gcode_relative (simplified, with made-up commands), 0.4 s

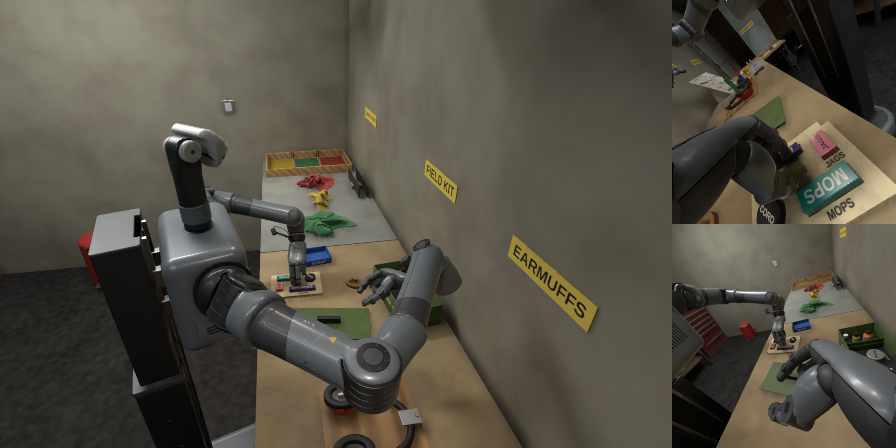R 417 -139 1065, -77 19 -61, 33 93 -13, 18, tips 17 23 124, 26 70 125, 6 44 75, -13 41 67. L 361 303 847, -1 -4 -100, 29 96 -4, 28, tips 17 -25 124, 26 -69 125, 6 -70 125, -13 -40 66. Base. Camera 28 -810 1709, 36 80 -48, 91 -42 -1

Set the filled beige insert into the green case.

T1 G91 G1 X0.0 Y0.0 Z0.0 A0.0 B0.0 C0.0 S17.7
T2 G91 G1 X0.0 Y0.0 Z-8.7 A0.0 B0.0 C0.0 S13.5
T2 M100 (thumb) 0.1 -6.4 0.0
T2 M100 (index) -1.6 6.7 0.1
T2 M100 (middle) 0.0 8.1 -0.3
